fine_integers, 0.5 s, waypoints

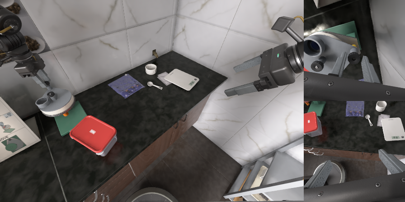R 428 -261 368, 41 49 -77, 83 -55 9, 110. L 602 505 221, 2 -1 -100, 98 18 1, 36. Base. Camera 129 -2 612, 66 -1 -75, -1 -100 0
42797,-26098,36807,-23942,-13412,-9288,11000,60233,50509,22114,19978,23955,-9,3568,0,0,0

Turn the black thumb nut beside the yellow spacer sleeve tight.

42790,-26072,36828,-23944,-13415,-9290,11000,60167,50626,22010,4204,30956,104,3568,0,0,-3
